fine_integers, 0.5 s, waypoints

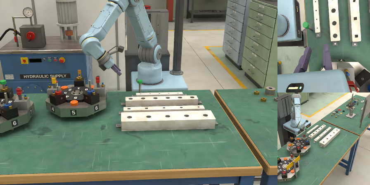R 411 -178 153, -8 65 -75, 99 10 -2, 35. Base. Camera 1800 -152 655, -91 5 -40, 5 100 0
41139,-17840,15272,-17035,-18617,-6153,3460,0,0,0

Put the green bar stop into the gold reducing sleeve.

34651,-9283,10273,-13188,-15563,-9420,3460,-2,-8,-1
